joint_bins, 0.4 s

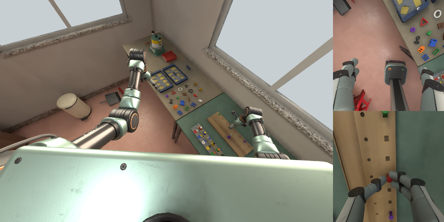R joints 10 29 61 28 -72 41, 441 -489 41, 3 -4 -100, 57 -82 5, 6, tips 0 -13 145, 12 9 146, -12 12 147. L joints 38 -9 70 -8 -108 93, 599 164 261, 0 0 -100, 0 -100 0, 126, tips 0 75 145, 12 -74 147, -12 -74 147. Torso joints 890. Base. Camera 119 2 852, 47 2 -88, 5 -100 0

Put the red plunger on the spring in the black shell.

95 141 183 140 110 154 5 128 128 128 128 128 128 128 128 128 128 128 129 128 128 128 255 128 128 128 128 128 128 128 128 128 128 128 128 128
